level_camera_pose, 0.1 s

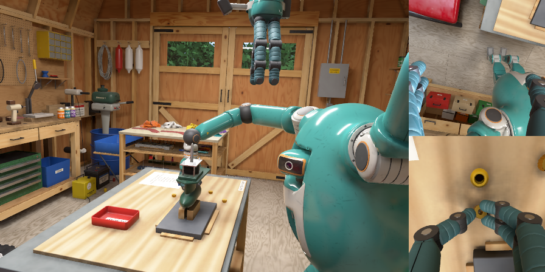R -45 451 1206, -1 100 0, 97 1 -23, 5, tips 0 -10 145, 12 12 145, -12 13 147. L 99 -19 543, 0 100 0, 4 0 100, 126, tips 0 75 145, 12 -74 147, -12 -74 147. Base. Camera 485, 1 17 99, 100 -5 0
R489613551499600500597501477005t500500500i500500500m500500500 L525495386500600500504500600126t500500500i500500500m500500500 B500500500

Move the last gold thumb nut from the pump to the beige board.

R489614551498600500597501477000t500504499i500496499m500494498
